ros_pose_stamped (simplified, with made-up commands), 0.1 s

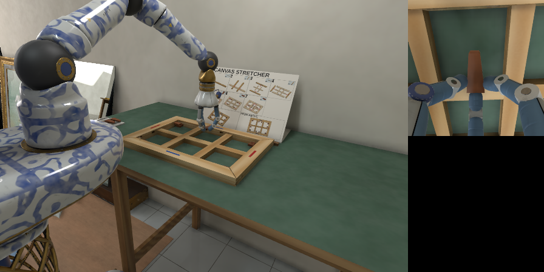R 564 -104 68, 0 0 -100, -53 -85 0, 17, tips 0 -20 148, 15 10 147, -10 6 147. Base. Camera -218 -581 404, 79 49 -38, 54 -84 3
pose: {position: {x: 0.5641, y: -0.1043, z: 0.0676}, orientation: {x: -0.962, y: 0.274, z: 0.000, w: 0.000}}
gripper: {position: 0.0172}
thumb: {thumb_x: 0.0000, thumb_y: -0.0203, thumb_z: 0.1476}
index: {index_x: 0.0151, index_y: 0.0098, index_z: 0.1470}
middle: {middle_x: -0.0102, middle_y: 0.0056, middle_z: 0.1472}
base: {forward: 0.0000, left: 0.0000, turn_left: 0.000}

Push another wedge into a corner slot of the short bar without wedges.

pose: {position: {x: 0.5827, y: -0.1518, z: 0.0680}, orientation: {x: -0.886, y: 0.464, z: -0.005, w: 0.000}}
gripper: {position: 0.0021}
thumb: {thumb_x: 0.0000, thumb_y: -0.0183, thumb_z: 0.1468}
index: {index_x: 0.0126, index_y: 0.0077, index_z: 0.1458}
middle: {middle_x: -0.0084, middle_y: 0.0052, middle_z: 0.1464}
base: {forward: 0.0000, left: -0.0001, turn_left: 0.000}
